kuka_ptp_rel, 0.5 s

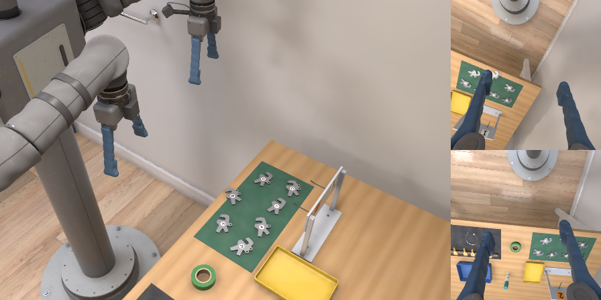R joints 100 37 -79 121 -118 125 -142, 399 -115 292, 0 0 -100, -7 100 0, 124. L joints 112 52 -90 115 -113 124 -154, 435 230 328, 0 0 -100, -7 100 0, 124. Camera 879 -654 965, -28 66 -70, 92 40 1

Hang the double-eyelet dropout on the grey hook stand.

L: PTP_REL {A1 -1.57, A2 -1.41, A3 0.73, A4 -1.56, A5 -0.64, A6 -0.03, A7 8.32}
L: GRIP(84.0)
